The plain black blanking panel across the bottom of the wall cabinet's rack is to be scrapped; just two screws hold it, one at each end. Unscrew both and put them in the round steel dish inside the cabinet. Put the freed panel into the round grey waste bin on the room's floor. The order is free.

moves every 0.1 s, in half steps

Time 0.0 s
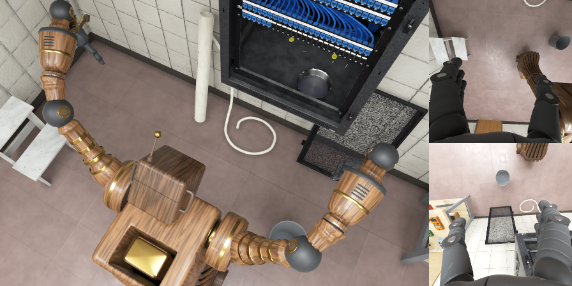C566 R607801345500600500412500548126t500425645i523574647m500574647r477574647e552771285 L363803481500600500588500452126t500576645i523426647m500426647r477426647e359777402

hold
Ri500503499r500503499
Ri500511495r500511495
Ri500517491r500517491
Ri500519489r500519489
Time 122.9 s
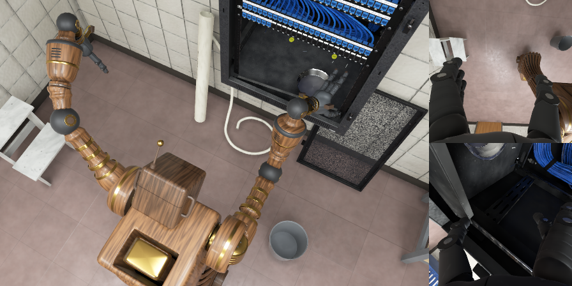C566 R611826439579544543506425566117t500434646i523602630m500568647r477602630e547877380 L362818481500600500588500452126t500576645i523426647m500426647r477426647e359792402

R529504487t500502501
R529494486t500500501
R525484481
R516482486t500499500 L512494493
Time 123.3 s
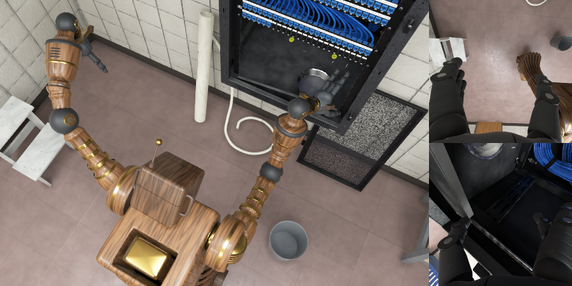C566 R611825439578545543508424565118t500433646i523602630m500568647r477602630e548875380 L362819482500600500588500452126t500576645i523426647m500426647r477426647e359792402

R509482495
R503490499t500501500
R498504499
R502514496 L499498497
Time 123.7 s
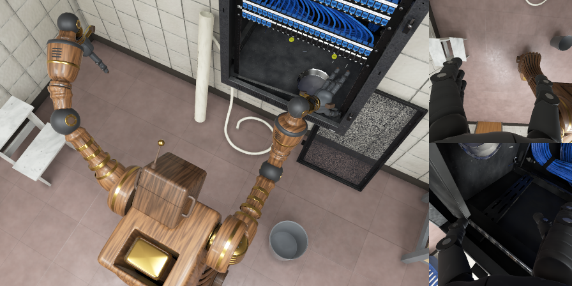C566 R611824440579544543507424564121t500430645i523602630m500568647r477602630e547875381 L363818481500600500588500452126t500576645i523426647m500426647r477426647e359792402

R512518495t500504501
R520514492t500502501
R529504487
R527490482t500500501
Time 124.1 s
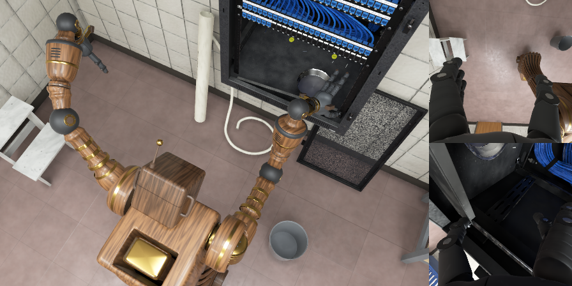C566 R612827439579544543507424565120t500430645i523602630m500568647r477602630e548877379 L362818481500600500588500452126t500576645i523426647m500426647r477426647e359792402

R518476478
R507470481
R499472493t500506502
R494490508t500511503
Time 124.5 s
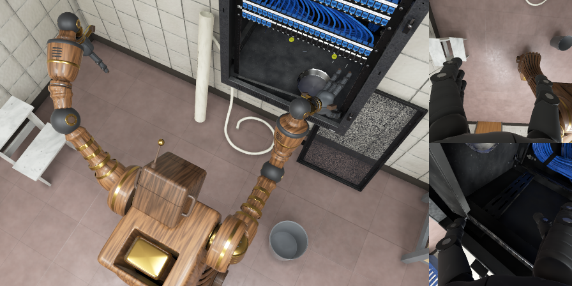C566 R612822438579543543507424564125t500425644i523602630m500568647r477602630e548874380 L363818481500600500588500452126t500576645i523426647m500426647r477426647e359792402

R492516516t500510503
R498526513t500508502
R512526504
R524514492
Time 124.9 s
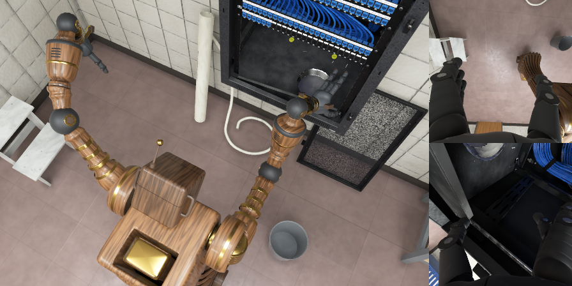C566 R611826439579543543506425566118t500432645i523602630m500568647r477602630e547877380 L362818482500600500588500452126t500576645i523426647m500426647r477426647e359792402

R530502484
R527490482
R521480479t500502501
R514478485t500501501 L509494495
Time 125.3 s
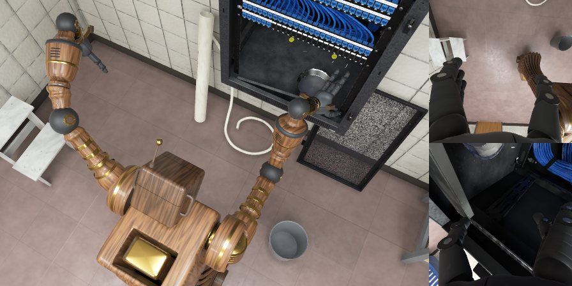C566 R611825439578545543508424564118t500433645i523602630m500568647r477602630e548876380 L362819482500600500588500452126t500576645i523426647m500426647r477426647e359792402

R507482495
R501490498t500502501
R498504499t500504501
R501512498t500505501
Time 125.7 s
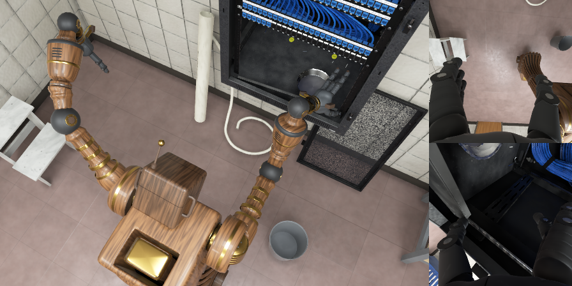C566 R611824439579544543507424564121t500430645i523602630m500568647r477602630e547875381 L363818481500600500588500452126t500576645i523426647m500426647r477426647e359792402

R512518495 L500500500
R520514492
R529504487
R527490482t500501500
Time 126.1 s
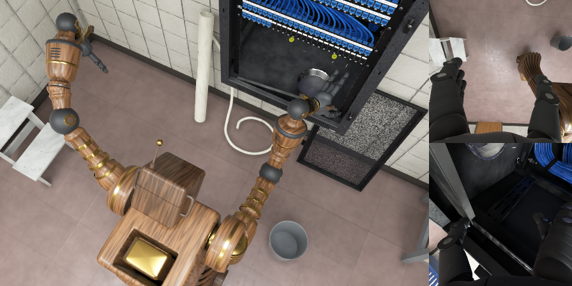C566 R612826439579544543507424565119t500432645i523602630m500568647r477602630e548877380 L362818482500600500588500452126t500576645i523426647m500426647r477426647e359792402

R520478478t500501500
R513482473
R507498468t500500501
R504502469 L505494489
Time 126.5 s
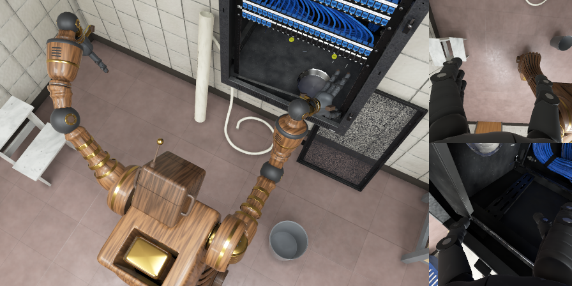C566 R611824436579544543508424564118t500432645i523602630m500568647r477602630e549876379 L362818482500600500588500452126t500576645i523426647m500426647r477426647e359792402

R504508488t500499500
Rt500499500
hold
R496498503 L496500503
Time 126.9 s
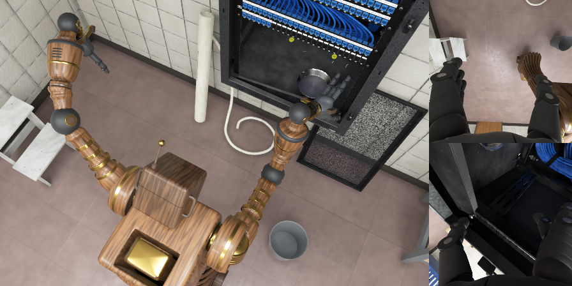C566 R612825435579543543505424565119t500431645i523602630m500568647r477602630e549878379 L363818481500600500588500452126t500576645i523426647m500426647r477426647e359792402

hold
hold
hold
hold
